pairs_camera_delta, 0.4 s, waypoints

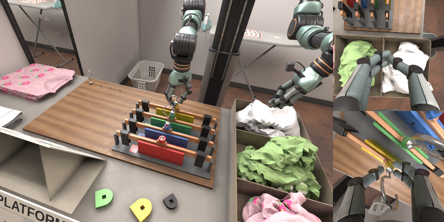R 45 -41 727, -6 76 65, -92 20 -33, 20, tips 0 -19 145, 12 18 146, -12 18 147. L 384 -31 619, -46 60 66, 29 -60 75, 0, tips 0 6 144, 12 -3 146, -12 -3 146. Base. Camera 1397, 6 -76 -64

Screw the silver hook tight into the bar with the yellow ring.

R: position x=-2 y=+0 z=+1 rotation rx=+3.3 ry=-39.0 rz=-33.6 grip=+1 thumb thumb_x=+0 thumb_y=+0 thumb_z=+0 index index_x=+0 index_y=+1 index_z=+0 middle middle_x=+0 middle_y=+0 middle_z=+0 | L: position x=+0 y=+0 z=+0 thumb thumb_x=+0 thumb_y=+0 thumb_z=+0 index index_x=+0 index_y=+1 index_z=+0 middle middle_x=+0 middle_y=+1 middle_z=+0 | base forward=+0 left=+0 turn_left=+0.0
